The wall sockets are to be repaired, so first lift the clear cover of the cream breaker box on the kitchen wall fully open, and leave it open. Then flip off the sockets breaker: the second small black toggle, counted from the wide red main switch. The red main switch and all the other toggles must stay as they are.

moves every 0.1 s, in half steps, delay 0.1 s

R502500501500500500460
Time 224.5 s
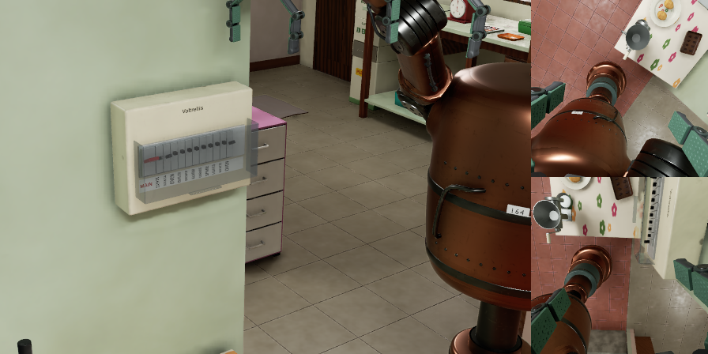C522 R502594660500600500420500560138e569570619 L572575586500600500420500560138e655541590

R506506501502500505460e517500493
R512516502505500512460e539506483 L502500501
R523530503510502524460
R532546504516502534460
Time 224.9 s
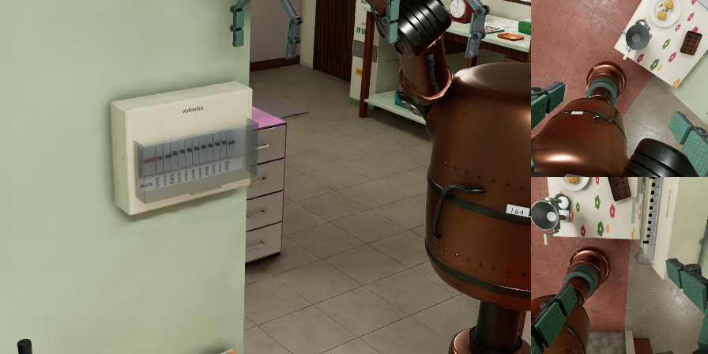C522 R502595660498600501420498560124e571570618 L572575586500600500420500560138e655541590

R536558501518504542460
R536566497523504546460
R531570494524504547460e614624432
R524572490524502547460
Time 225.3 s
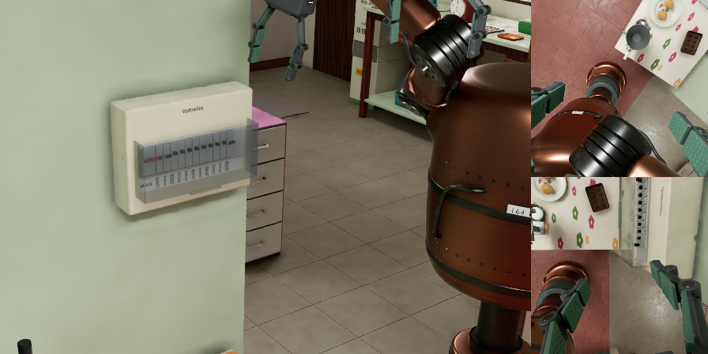C522 R507604660475596511424474560083e585580608 L572575586500600500420500560138e655541590

R517564489523502542460
R510554490518502535460e573624467
R505542491514502528460e519644469
R501536489513502523460e473662474
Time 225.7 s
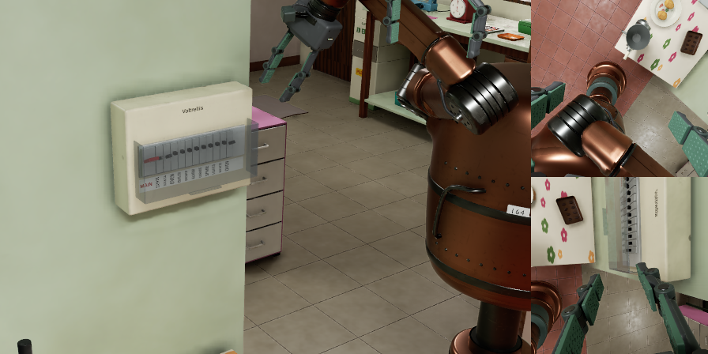C522 R510614658455587521434451557047e601601600 L573575586500600500420500560138e655541590

R498536487514500521460e453678481
R494540481515500522467e446690495
R492546477518500526500e450702512
R491552475519500528500e457712529
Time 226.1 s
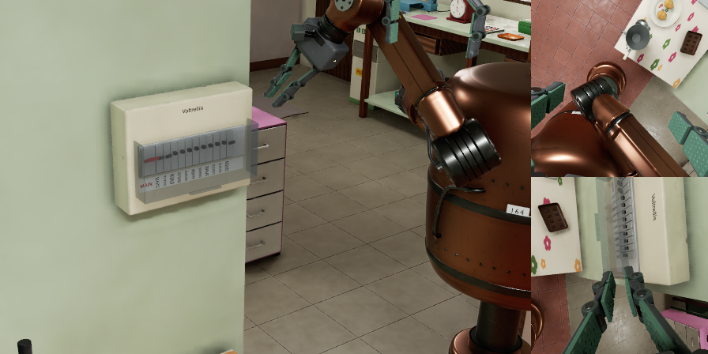C522 R509619656445578528441439553011e596626597 L572575586500600500420500560138e655541590

R485558469521500532500e469718549
R479562463523500533500e476716569
R476554469518502530500e423706590
R480546473516500525500e353688620
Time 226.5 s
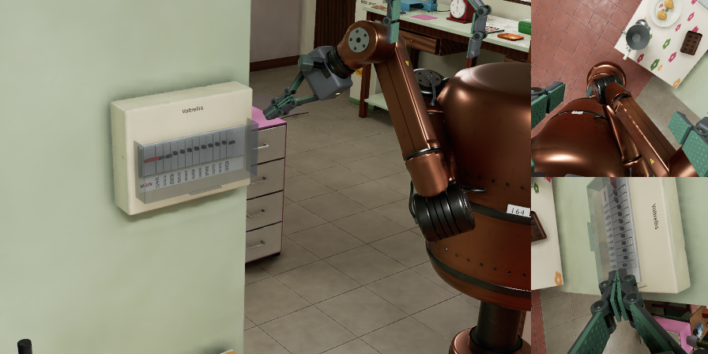C522 R508626652434566535451426547000e591659602 L572575586500600500420500560138e655541590

R484540480514500517500e339656624
R484540482514498512500e383616607
R483536486512498511500e449580577
R485532485509498512500e500558550
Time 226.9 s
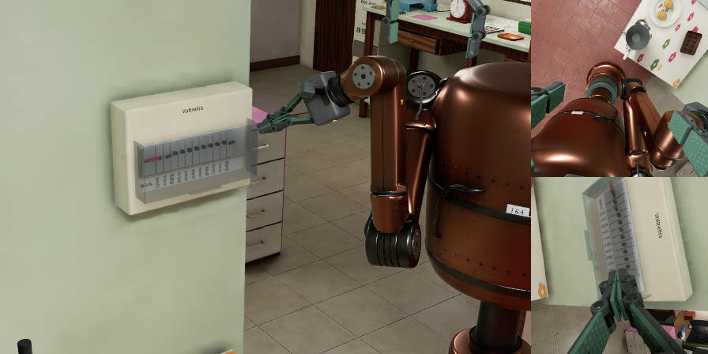C522 R504634648426553541462416539000e572685619 L572575587500600500420500560138e655541590

R484534480512500516500e538560543
R471554470519500524500e553584570
R455578462527500530500
R443600458533500536500
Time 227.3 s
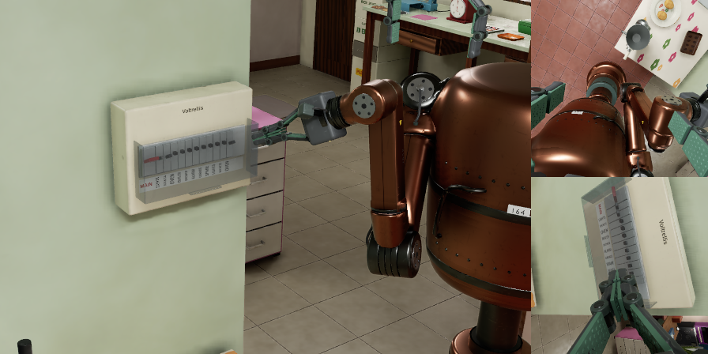C522 R501640645421543545470410533000e574695628 L573575586500600500420500560138e655541590

R440616460535500537500
R443628471536500538500
R450636482535500535500
R463636501535500533500e520566656
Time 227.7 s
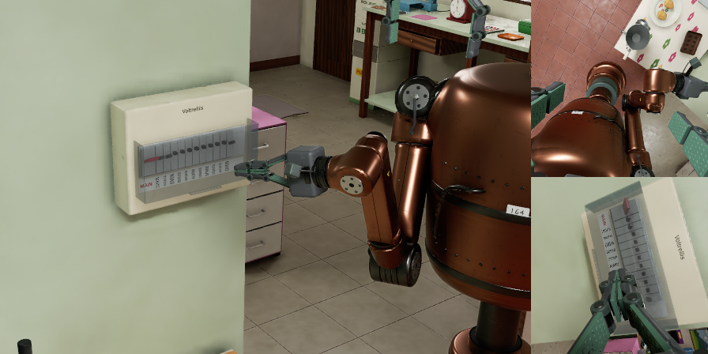C522 R493655639417521551486403517000e580713649 L572575586500600500420500560138e655541590

R474624513530500525500e517548637
R486598522522500519500
R494566519514500512500
hold
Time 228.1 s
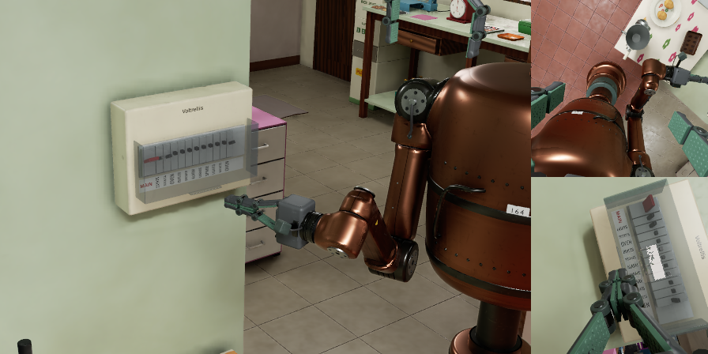C522 R488676641415497553503400499000e583722671 L572575587500600500420500560138e655541590

hold
hold
hold
hold
R492502507
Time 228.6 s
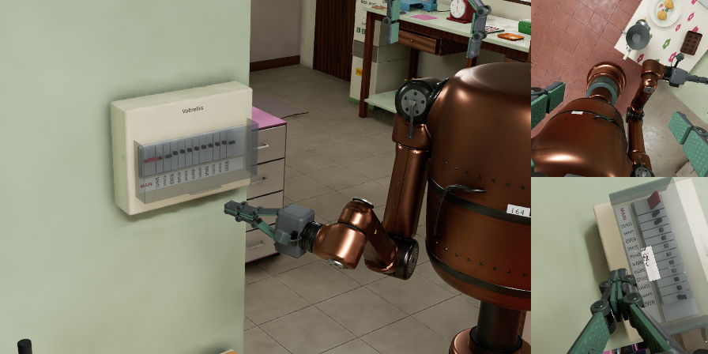C522 R488678641415495553505400497000e584723676 L572575586500600500420500560138e655541590

R480502512
R460504524
R445504534
R437504541
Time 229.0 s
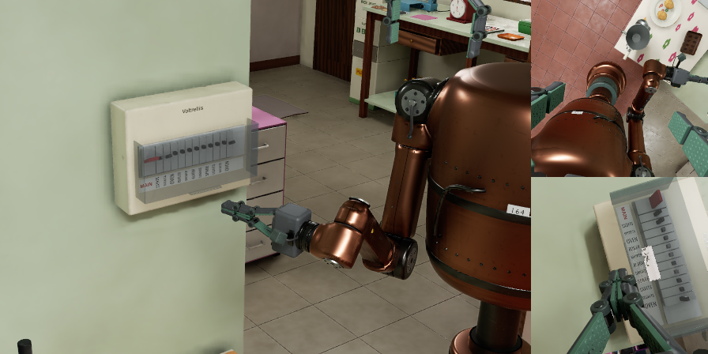C522 R487679643416495553505400497000e583723677 L572575586500600500420500560138e655541590

R438502543
R448500542500498500500
R457496538e473500529
R467492532e477500526
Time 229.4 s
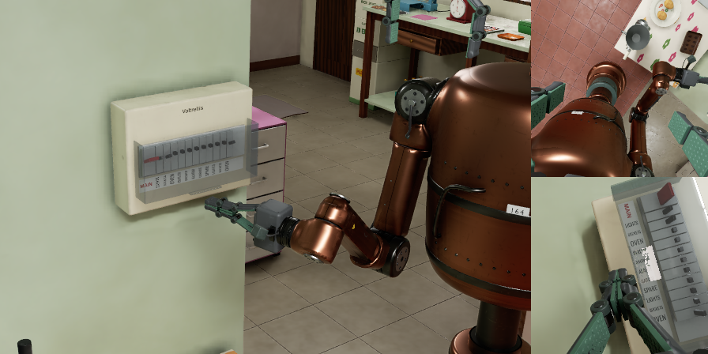C522 R476680649416495553505400497000e578723680 L572575586500600500420500560138e655541590

R474488527
R488482514
R500478500
R515478481
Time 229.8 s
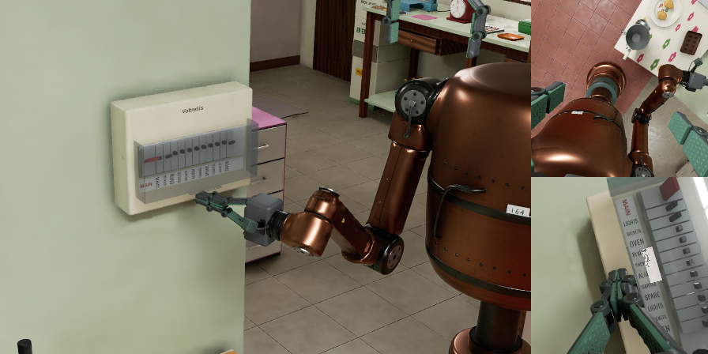C522 R471678654415495553505400497000e575723683 L572575586500600500420500560138e655541590

R524474468
R535464453
R539454449
R542442443
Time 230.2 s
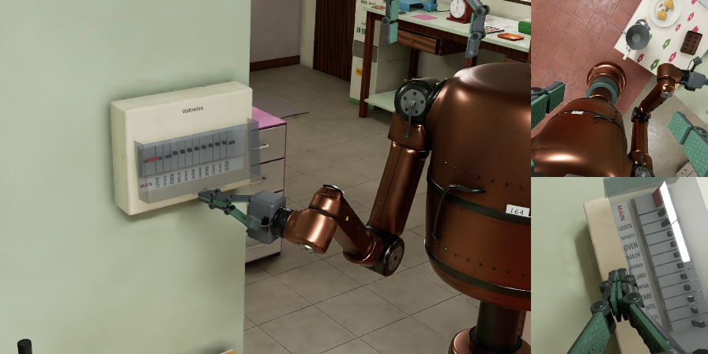C522 R473676651415495553504400497000e575722679 L572575587500600500420500560138e655541590

R543428442e491482433
R541414445e485478428
R538402450e478472427
R531394460
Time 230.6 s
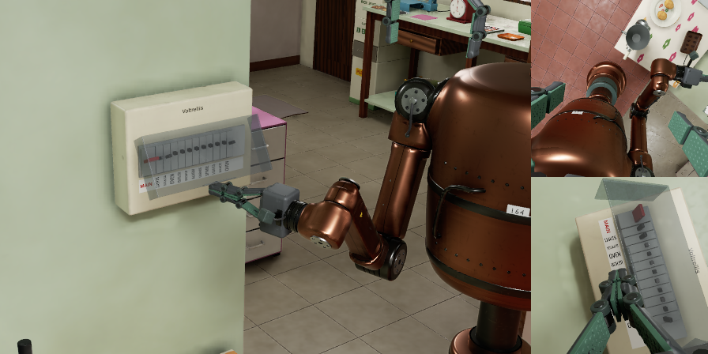C522 R481666641415495553504400498000e575720670 L572575586500600500420500560138e655541590

R522388471
R513384484
R507384495
R499392506
